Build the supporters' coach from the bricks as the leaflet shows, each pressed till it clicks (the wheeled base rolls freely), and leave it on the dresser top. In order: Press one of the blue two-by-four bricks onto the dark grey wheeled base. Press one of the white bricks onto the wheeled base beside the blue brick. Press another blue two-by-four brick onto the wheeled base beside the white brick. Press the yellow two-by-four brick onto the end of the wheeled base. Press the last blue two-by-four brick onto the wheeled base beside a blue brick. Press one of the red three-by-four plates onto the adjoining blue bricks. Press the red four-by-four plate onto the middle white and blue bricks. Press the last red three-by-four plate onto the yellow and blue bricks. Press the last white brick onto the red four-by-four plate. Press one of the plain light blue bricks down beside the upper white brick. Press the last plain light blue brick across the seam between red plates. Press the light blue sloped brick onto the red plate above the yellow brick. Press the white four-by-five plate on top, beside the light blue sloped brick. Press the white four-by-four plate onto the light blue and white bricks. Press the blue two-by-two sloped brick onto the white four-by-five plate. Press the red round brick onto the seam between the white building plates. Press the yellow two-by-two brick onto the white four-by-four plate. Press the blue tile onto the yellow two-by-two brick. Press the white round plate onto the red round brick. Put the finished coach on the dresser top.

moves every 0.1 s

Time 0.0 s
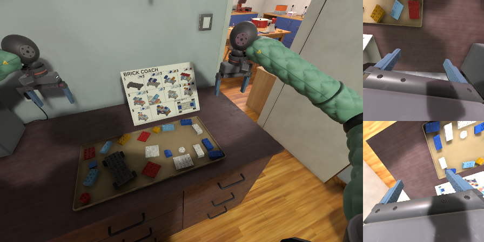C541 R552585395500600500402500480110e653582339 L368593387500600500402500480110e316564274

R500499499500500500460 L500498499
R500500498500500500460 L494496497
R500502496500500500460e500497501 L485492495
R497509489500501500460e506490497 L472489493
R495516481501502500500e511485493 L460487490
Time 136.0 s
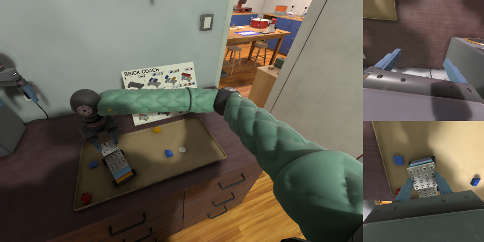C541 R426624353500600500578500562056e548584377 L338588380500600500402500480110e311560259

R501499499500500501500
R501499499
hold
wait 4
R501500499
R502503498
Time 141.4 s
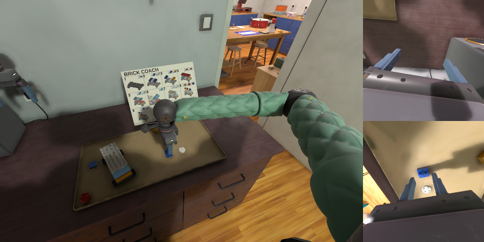C541 R486639362500600500461500592042e612581368 L337588380500600500402500480110e310560259

R502507499
R501503499
R501500500
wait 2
R501499499
hold
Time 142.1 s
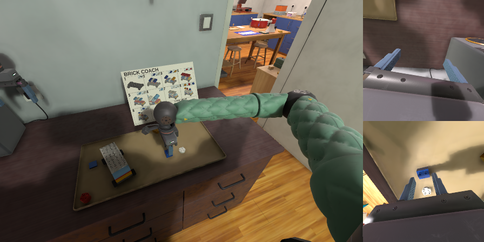C541 R486641362500600500461500592042e612582367 L337588380500600500402500480110e311560259

R501503499
R501507500
R501509500
R501509500
R501510499
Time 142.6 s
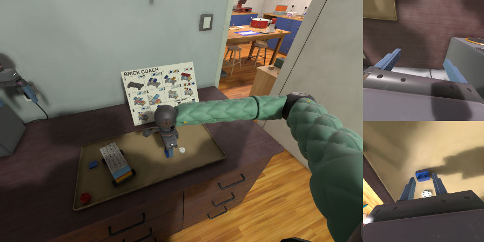C541 R486646362500600500461500592042e612584367 L337588380500600500402500480110e311560259

R501509499
hold
hold
R500499499
hold
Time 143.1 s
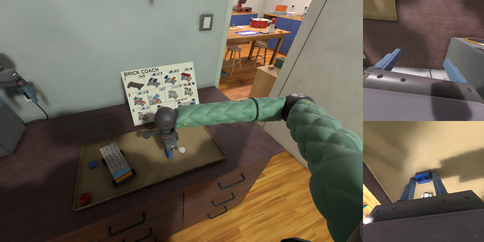C541 R486648362500600500461500592042e612585367 L337588380500600500402500480110e311560259

R501499499
hold
R501499499500499500460
R501499499500499500460
R501498499500500500460
R501498499500501500469
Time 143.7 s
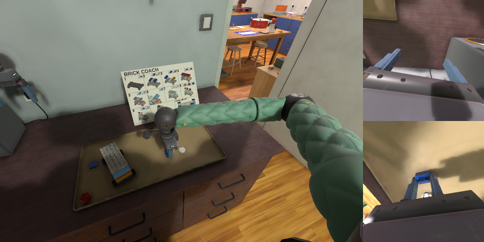C541 R486648362500600500460500592030e612585367 L337588380500600500402500480110e311560259

hold
hold
R499494498500501500500
R495484496500504501500
R488473491500511501500
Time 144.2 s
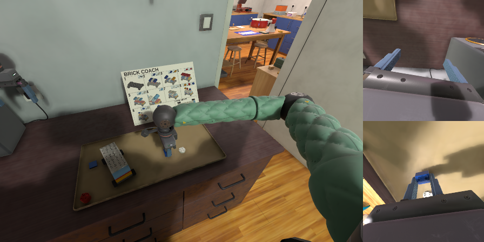C541 R484643361500600500465500594030e611585367 L337588380500600500402500480110e311560259

R479464485500519500500e473490513
R472461481500524499500
R467460479500526500500
R465465477500528500500
R463472475500531500500
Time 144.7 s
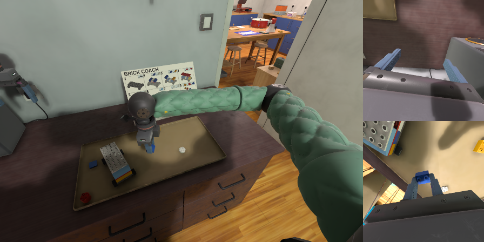C541 R467624351500600500512500599030e593579375 L337588380500600500402500480110e311560259

R462483473500533500500
R460492473500534501500
R460497474500534501500
R462499475500533500500e450507502
R468499477500528500500e457492503
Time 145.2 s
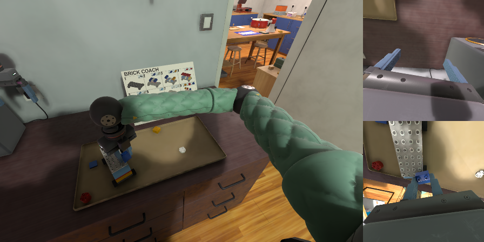C541 R448621338500600500564500577030e565583378 L338588380500600500402500480110e311560259

R477501484500520500500e470486503
R487501490500513501500
R495501495500506501500
hold
R501499499
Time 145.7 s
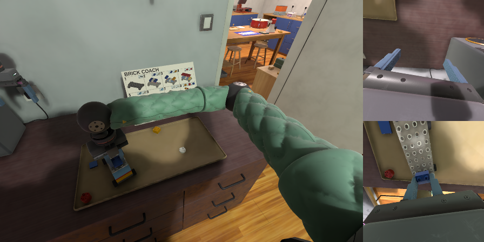C541 R441622334500600500578500562030e557580379 L338588380500600500402500480110e311560259

hold
hold
hold
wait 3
R500500500
R500503501
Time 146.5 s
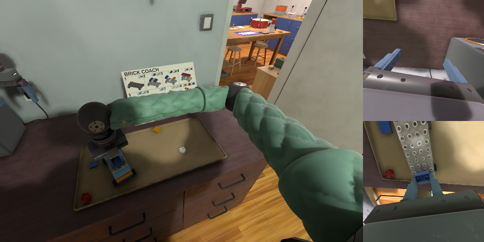C541 R440623334500600500578500562030e557580379 L338588380500600500402500480110e311560259

R500505501
R500505500
R501505499
R501506499
R501506499
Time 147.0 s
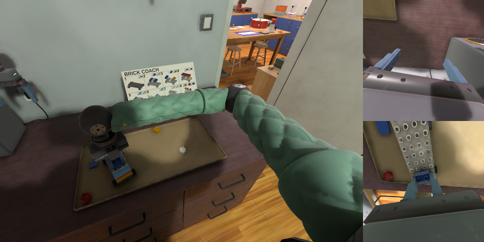C541 R440626334500600500578500562030e557582378 L338588380500600500402500480110e311560259

R501506499
hold
hold
hold
hold
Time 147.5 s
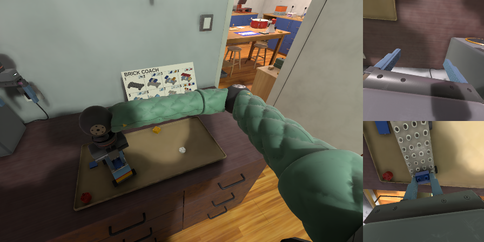C541 R440626335500600500578500562030e557582379 L337588380500600500402500480110e311560260

hold
hold
hold
hold
hold
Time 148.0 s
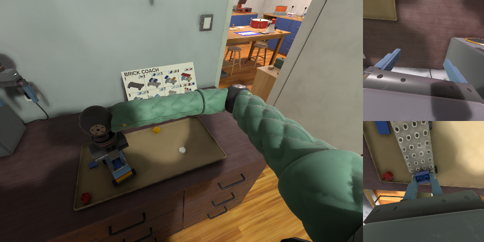C541 R440626335500600500578500562030e557582379 L338588380500600500402500480110e311560260

R501503499
R501500499
R502496498
R502492498
R501491498
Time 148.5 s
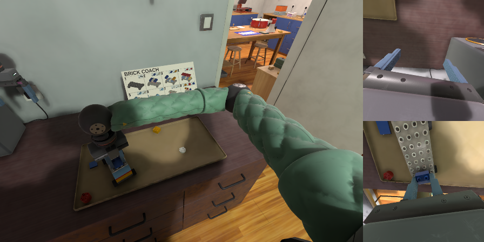C541 R440625334500600500578500562030e558581378 L338588380500600500402500480110e311560259

R501493499
hold
hold
hold
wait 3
R501500499
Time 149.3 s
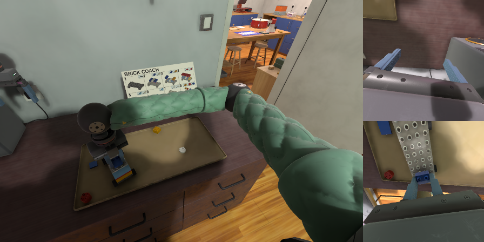C541 R440624334500600500578500562030e557580379 L338588380500600500402500480110e311560259

R501503499
R501505500
R501505500
R501505499
R501506499
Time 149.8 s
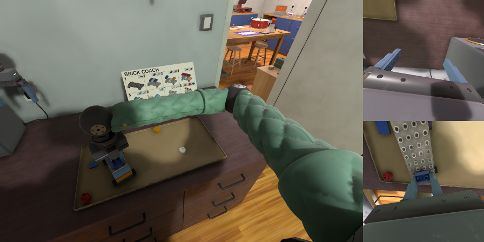C541 R440626334500600500578500562030e557582378 L338588380500600500402500480110e311560259

R501507499
hold
hold
hold
hold
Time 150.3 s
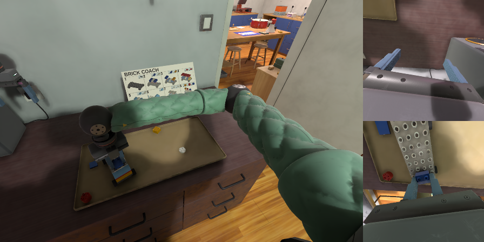C541 R440626335500600500578500562030e557582379 L337588380500600500402500480110e311560260

hold
hold
hold
hold
hold
R501503498
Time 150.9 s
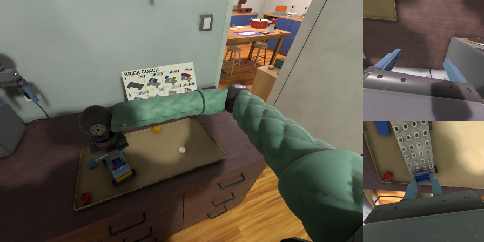C541 R440626335500600500578500562030e557582379 L338588380500600500402500480110e311560260

R501500498
R501496499
R501492498
R501491498
R501493499
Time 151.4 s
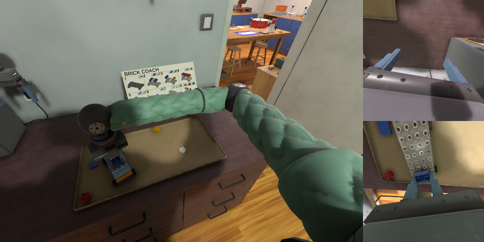C541 R440624334500600500578500562030e557581378 L338588380500600500402500480110e311560259

R502496499
hold
hold
hold
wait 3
R501500500
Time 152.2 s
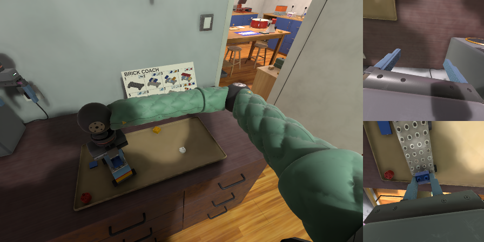C541 R440624334500600500578500562030e557580379 L338588380500600500402500480110e311560259

R500503500
R500505499
R501506499
R501506499
R501506499
